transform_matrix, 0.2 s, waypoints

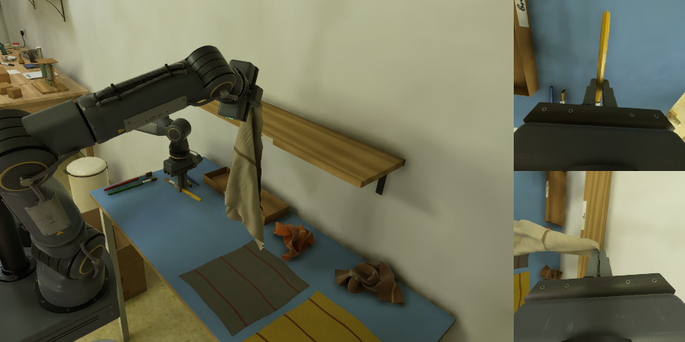R 469 -304 516, 80 38 -47, 42 20 88, 2. L 520 124 62, 0 -1 -100, -99 -13 0, 11. Base. Camera -74 -911 784, 60 64 -48, 75 -66 6
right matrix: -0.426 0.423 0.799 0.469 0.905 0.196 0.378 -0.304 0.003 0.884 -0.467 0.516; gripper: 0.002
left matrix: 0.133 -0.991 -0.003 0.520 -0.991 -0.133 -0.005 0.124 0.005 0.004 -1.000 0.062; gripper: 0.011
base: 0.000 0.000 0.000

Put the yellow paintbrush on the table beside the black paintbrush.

right matrix: -0.425 0.425 0.799 0.469 0.905 0.203 0.374 -0.304 -0.003 0.882 -0.471 0.516; gripper: 0.000
left matrix: 0.131 -0.991 -0.006 0.540 -0.991 -0.131 -0.004 0.220 0.003 0.006 -1.000 0.055; gripper: 0.000
base: 0.001 0.000 0.000
